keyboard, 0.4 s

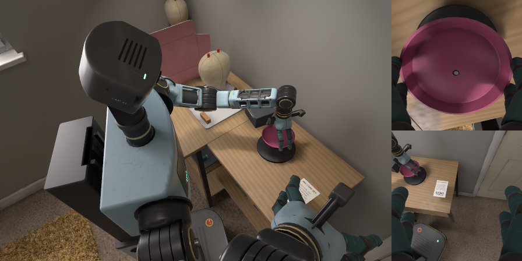R 149 405 133, 57 67 48, 64 1 -77, 112, tips 19 -66 131, 19 66 131, -19 66 131, -19 -66 131. L 239 838 626, 0 100 0, 16 0 -99, 112, tips 19 71 129, 19 -72 128, -19 -73 127, -19 71 128. Base. Camera 934, -11 77 63, 99 14 0

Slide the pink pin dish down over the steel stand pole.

L> f8
